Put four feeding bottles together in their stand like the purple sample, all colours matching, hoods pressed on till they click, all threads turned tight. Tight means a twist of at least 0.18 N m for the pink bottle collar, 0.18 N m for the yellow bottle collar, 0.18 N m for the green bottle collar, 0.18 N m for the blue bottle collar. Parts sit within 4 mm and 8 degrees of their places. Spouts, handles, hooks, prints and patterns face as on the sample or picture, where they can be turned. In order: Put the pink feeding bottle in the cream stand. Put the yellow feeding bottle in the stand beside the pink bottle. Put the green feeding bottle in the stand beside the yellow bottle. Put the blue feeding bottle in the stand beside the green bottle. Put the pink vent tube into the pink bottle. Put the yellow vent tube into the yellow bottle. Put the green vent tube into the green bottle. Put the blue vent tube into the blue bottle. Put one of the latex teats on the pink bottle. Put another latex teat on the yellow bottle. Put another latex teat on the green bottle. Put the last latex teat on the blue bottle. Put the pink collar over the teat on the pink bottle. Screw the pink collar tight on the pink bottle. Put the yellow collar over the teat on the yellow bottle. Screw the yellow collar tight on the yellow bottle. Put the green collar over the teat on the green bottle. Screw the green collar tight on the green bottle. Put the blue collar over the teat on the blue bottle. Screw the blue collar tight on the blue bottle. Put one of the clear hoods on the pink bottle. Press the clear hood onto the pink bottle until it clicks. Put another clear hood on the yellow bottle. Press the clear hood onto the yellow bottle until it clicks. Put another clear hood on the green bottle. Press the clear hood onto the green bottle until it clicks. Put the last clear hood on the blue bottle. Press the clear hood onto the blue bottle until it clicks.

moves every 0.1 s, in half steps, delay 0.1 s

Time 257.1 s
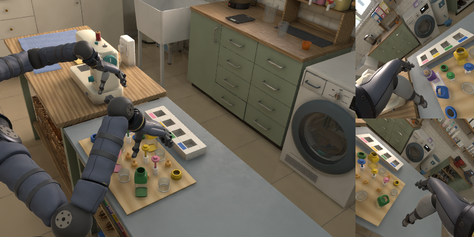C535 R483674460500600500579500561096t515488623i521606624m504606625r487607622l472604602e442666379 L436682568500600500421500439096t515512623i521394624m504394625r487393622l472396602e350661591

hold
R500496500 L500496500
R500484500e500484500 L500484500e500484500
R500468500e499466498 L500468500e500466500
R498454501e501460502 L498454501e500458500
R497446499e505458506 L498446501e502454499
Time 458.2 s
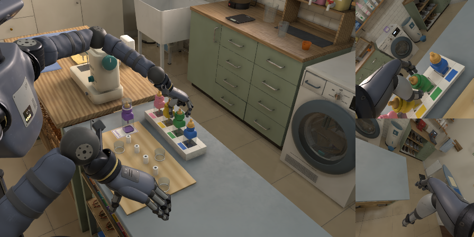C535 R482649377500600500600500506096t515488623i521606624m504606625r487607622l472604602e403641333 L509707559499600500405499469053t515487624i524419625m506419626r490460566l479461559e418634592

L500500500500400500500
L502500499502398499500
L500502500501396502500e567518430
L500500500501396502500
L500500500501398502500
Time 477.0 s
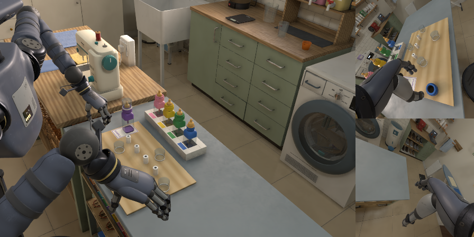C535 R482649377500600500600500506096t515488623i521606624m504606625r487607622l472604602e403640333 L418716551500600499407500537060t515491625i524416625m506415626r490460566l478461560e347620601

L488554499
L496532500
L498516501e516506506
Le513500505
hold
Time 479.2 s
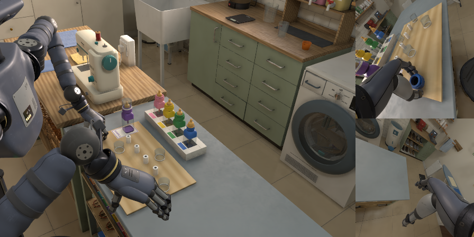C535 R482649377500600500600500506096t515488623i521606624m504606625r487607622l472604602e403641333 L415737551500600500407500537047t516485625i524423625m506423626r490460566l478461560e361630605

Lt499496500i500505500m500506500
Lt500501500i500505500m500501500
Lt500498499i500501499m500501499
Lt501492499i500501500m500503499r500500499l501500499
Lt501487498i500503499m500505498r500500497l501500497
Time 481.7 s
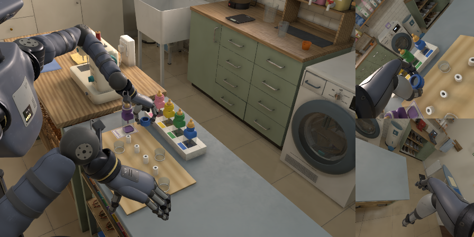C535 R482649377500600500600500506096t515488623i521606624m504606625r487607622l472604602e403641333 L475706545500600499406499466039t515482624i524428625m506427625r490458556l478458551e400636600

L584462490502424499500
L581464489501424502500e604498426
L580464492501422502500e598492417
L583462493502422499500e591490410
L580464492502426499500
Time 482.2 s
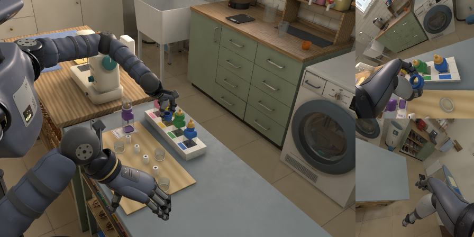C535 R482649377500600500600500506096t515488623i521606624m504606625r487607622l472604602e403641333 L500695542500600499461500408039t515482624i524428625m506427625r490458556l478458551e435635577

L577466491502428499500
L569472492500434500500
L557488496500446500500
L547500498502454499500
L538508500502462499500
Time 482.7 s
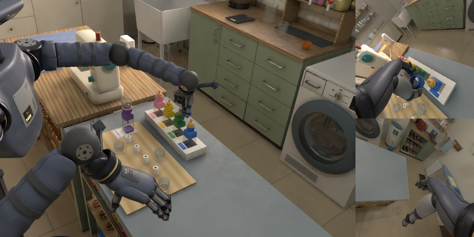C535 R483649377500600500600500506096t515488623i521606624m504606625r487607622l472604602e403641333 L517690540499600499514499401039t515482624i524428625m506427625r490458556l478458551e448635555

L522518501501478497500
L509522500501492497500
L502514504
hold
L499500503
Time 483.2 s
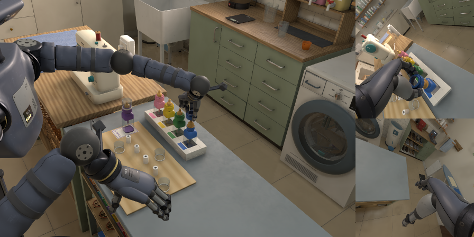C535 R482649377500600500600500506096t515488623i521606624m504606625r487607622l472604602e403641333 L521693540500600500528500404039t515482624i524428625m506427625r490458556l478458551e452637541

hold
hold
L501514502
L502530504
L501542502
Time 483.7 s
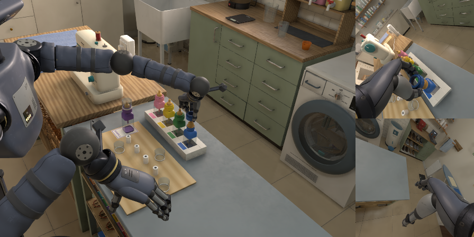C535 R482649377500600500600500506096t515488623i521606624m504606625r487607622l472604602e403641333 L521696540500600500528500404039t515482624i524428625m506427625r490458556l478458551e452638541

L498548501
L500538500
L500526500
L500518500
L498516501
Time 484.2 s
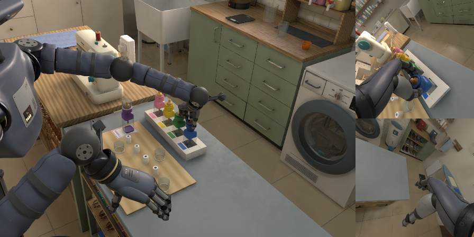C535 R482649377500600500600500506096t515488623i521606624m504606625r487607622l472604602e403641333 L521706540500600500528500404039t515482624i524428625m506427625r490458556l478458551e452643538

hold
L500504500
hold
hold
L500504500501528502500t500484497i499507498m500508498l501501500e493494538
L500504500501558502500t501473493i499513497m499513496r500500501l501501501
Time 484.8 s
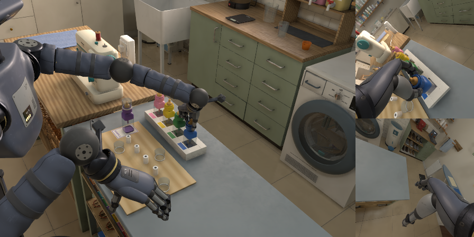C535 R482649377500600500600500506096t515488623i521606624m504606625r487607622l472604602e403641333 L521707540501600500528500404039t515482624i524428625m506428625r490458556l478458551e452644537

L499506503498584501500t502464489i498517495m499518494
L499504503498602501500i498518496e462486610
L498504501498608501500r500499500
L497506499498610501500t502467490i498516496m500517494r500499499l500500499e451482595
L497506497500610500500t502472493i499513497m500514496
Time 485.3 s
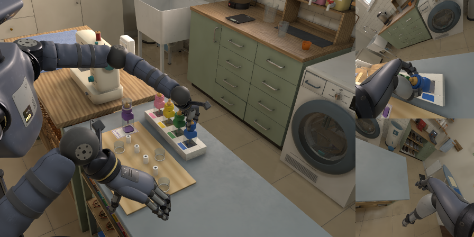C535 R482649377500600500600500506096t515488623i521606624m504606625r487607622l472604602e403641333 L522707540500600500451500413037t515481624i524429625m506428625r490458557l478459552e444641563

L497506499500608500500t501478495i499510498m500511497
L497506499500602500500t501483497i499508498m500509498e457490555
L496506500498594501500t500487498i499506499m500507499e466480542
Re500498500 L496506500498584501500t500489498i499505499m500506499
L498506501500572500500
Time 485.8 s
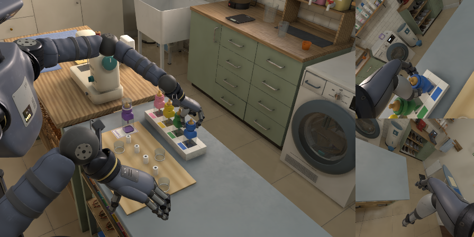C535 R482649377500600500600500506096t515488623i521606624m504606625r487607622l472604602e403641333 L521707540500600500400500492038t515481624i524429625m506428625r490457556l478459551e432636580

L498506501500564500500t501485498i499507499m500508498
L496506502500560500500t501480496i499509498m500511497
L499506503500560500500t502476494i499511497m500512496
L498506501501562502500t502477495
L498504501501564502500t501478495i499510498e512550474
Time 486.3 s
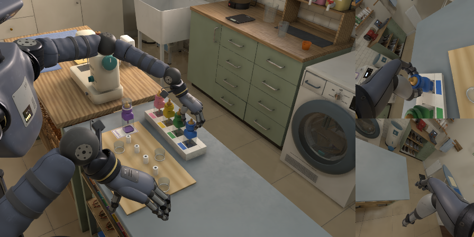C535 R482649377500600500600500506096t515488623i521606624m504606625r487607622l472604602e403641333 L521707540500600500414500551038t515481624i524429625m506428625r490457556l478459551e430638581

L498504501498566501500t500488498i499506499m500506498
L498506501498566501500t500499500i500501500m500501500
L498504501500552500500t500501500i500499500m500499500
Lt500502500i500497500m500497500
L498502501500492500500t499503500i500496500m500496500
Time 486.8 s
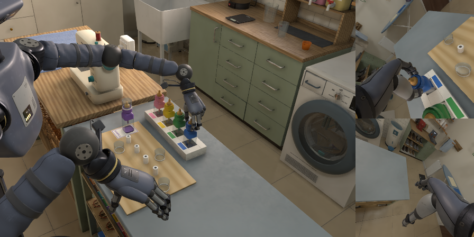C535 R482649377500600500600500506096t515488623i521606624m504606625r487607622l472604602e403641333 L521707540500600500455500589040t515483625i524428625m506427625r490457556l478459551e436646572

L499500503500462500500t499506500i500493500m500492500r500501502l500501501
L499498503500442500500i500494500m500494500r500502504l500501503
L498498501500436500500t500502500r500503505
L499498498500436500500i500498500r500501506l501501506
L501498497498436501500l501500504
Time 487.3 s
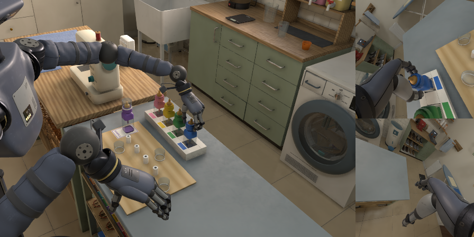C535 R482649377500600500600500506096t515488623i521606624m504606625r487607622l472604602e403641333 L521707540500600501427499568054t515489625i524420625m506419625r490459559l478460553e430644579

L501498497498436501500t500499500r500500504
L500500500500434500500l500500502
L500498500500434500500r500500502
L500498500500426500500
L502498499499416498500r500500501l501500501
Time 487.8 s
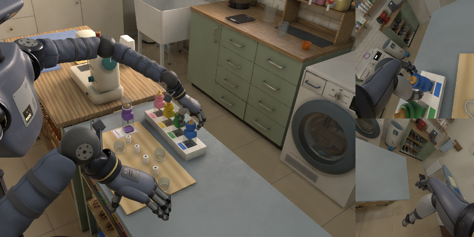C535 R482649377500600500600500506096t515488623i521606624m504606625r487607622l472604602e403641333 L521707540499600500401499513053t515487625i524420625m506419625r490460565l478460558e429640582

L502498499499408498500
L503498501500398500500
L501500502501392502500l500501501e556512426
L500502500501390502500
L500500500503390501500
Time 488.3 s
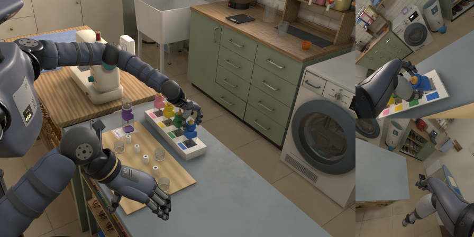C535 R482649377500600500600500506096t515488623i521606624m504606625r487607622l472604602e403641333 L521707540500600499428500430053t515487625i524420625m506419625r490460566l479461559e438644570

L497502499501392502500
L497502499499400503500t500495500i500505500m500505500e544504390
L497502497499418503500
L497498499501442502500t500495500i500505500m500505500
L497500499501470502500t500496500i500504500m500505500
